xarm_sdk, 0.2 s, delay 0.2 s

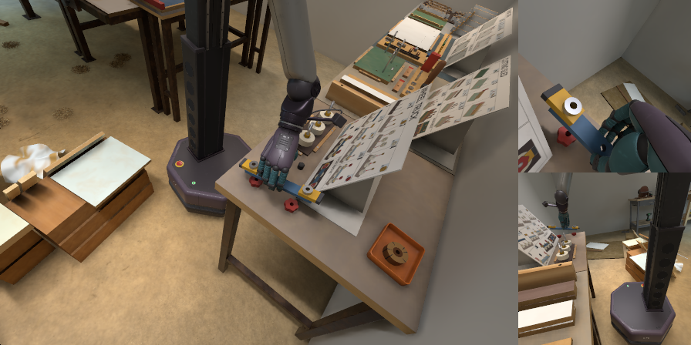R 584 -200 897, 12 3 -99, 45 -89 3, 24, tips 17 27 124, 21 67 126, 4 65 125, -12 62 122, -28 62 109. Base. Camera 790 -553 1412, -39 49 -78, 62 77 17
arm.set_servo_cartesian([584.4, -200.1, 896.5, 178.5, -7.1, 27.0])
arm.set_gripper_position(215)
arm.move_thumb(16.7, 26.7, 124.3)
arm.move_index(20.8, 66.9, 126.0)
arm.move_middle(3.8, 65.0, 124.9)
arm.move_ring(-12.1, 61.6, 121.8)
arm.move_little(-27.6, 62.1, 109.3)
base.move(0.0, 0.0, 0.0)

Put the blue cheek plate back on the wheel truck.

arm.set_servo_cartesian([567.6, -156.3, 976.8, 178.4, -7.1, 47.2])
arm.set_gripper_position(84)
arm.move_thumb(17.4, 54.4, 114.4)
arm.move_index(20.3, 49.7, 120.8)
arm.move_middle(4.1, 58.8, 122.5)
arm.move_ring(-11.7, 57.4, 120.2)
arm.move_little(-27.6, 62.0, 109.3)
base.move(0.1, 0.0, 0.0)
